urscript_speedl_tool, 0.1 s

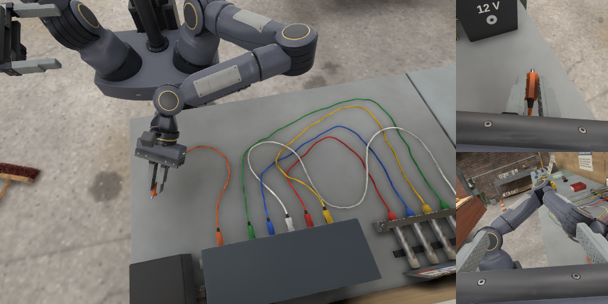R -351 300 384, 98 7 17, 15 22 -96, 110. L -196 553 149, -25 61 -75, -95 -1 30, 14. Camera 1495, -2 91 40, 100 2 0

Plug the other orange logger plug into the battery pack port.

speedl(in_tool([0.000, 0.000, 0.000, 0.00, 0.00, 0.00]), a=5) # right
rq_move(0) # right
speedl(in_tool([0.070, -0.050, 0.082, 0.58, 0.00, -0.45]), a=5) # left
rq_move(255) # left
